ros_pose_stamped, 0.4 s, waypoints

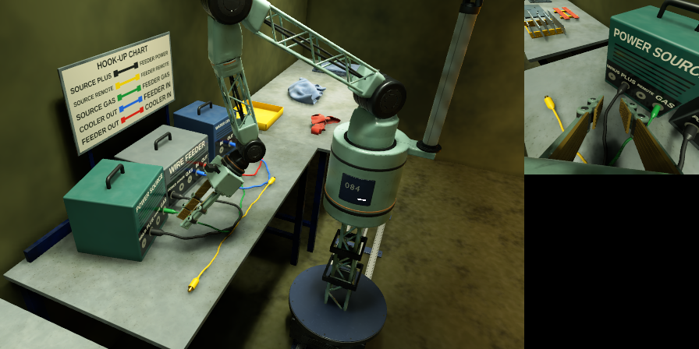R 532 -507 125, 49 -49 -72, -69 -73 2, 42. Base. Camera 1449 152 1006, -78 -32 -53, -41 91 4
pose: {position: {x: 0.5323, y: -0.5072, z: 0.1255}, orientation: {x: 0.865, y: -0.339, z: 0.341, w: 0.148}}
gripper: {position: 0.0417}
base: {forward: 0.0000, left: 0.0000, turn_left: 0.000}

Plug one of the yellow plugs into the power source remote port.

pose: {position: {x: 0.6237, y: -0.4237, z: 0.1186}, orientation: {x: 0.919, y: -0.106, z: 0.376, w: 0.045}}
base: {forward: -0.0001, left: 0.0000, turn_left: 0.000}
